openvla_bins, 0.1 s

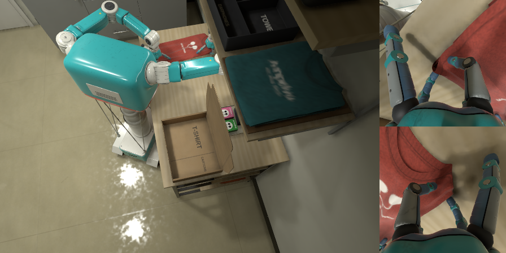R 140 -525 1535, -5 24 97, 28 93 -22, 30, tips 0 -23 123, 87 0 115, 0 20 122, -92 0 113. L -220 -429 1494, 0 39 92, -30 -88 38, 29, tips 0 22 124, 90 0 114, 0 -20 122, -90 0 114. Base. Camera 1226, 0 -39 -92

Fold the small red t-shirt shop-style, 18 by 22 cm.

128 129 128 128 128 128 118 128 128 128 130 128 127 128 127 128 127 128 127 128 129 127 128 128 128 117 128 129 128 128 128 128 128 128 128 128 128 128 128 128 128
